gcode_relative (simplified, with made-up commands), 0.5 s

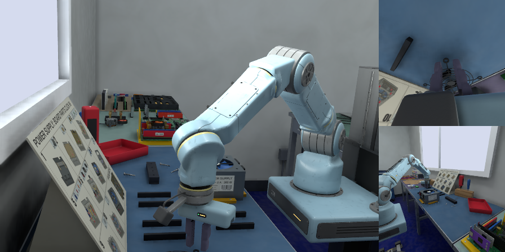R 550 408 33, -1 0 -100, -81 59 1, 20. Base. Camera 693 1067 411, -18 -96 -21, -98 17 6

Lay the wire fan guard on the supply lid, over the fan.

G91 G1 X-2.0 Y1.5 Z-9.2
